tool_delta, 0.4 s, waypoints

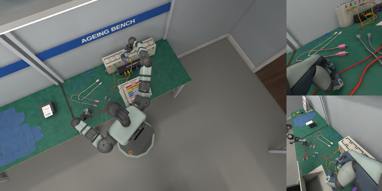R -136 1370 750, 5 60 -80, -76 54 36, 10, tips 14 23 91, 14 56 91, 5 37 62, -8 34 55. L -492 1726 360, 43 89 15, 33 0 -94, 6, tips 15 -26 91, 15 -52 91, 6 -37 62, -9 -34 55. Base. Camera 2523, 2 95 30, 100 -2 0

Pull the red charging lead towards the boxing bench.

R500500500500500500499t500500500i500500500m499500501r500500500 L499502503499500500495t499497500i500507500m500500500r500500500 B500500500
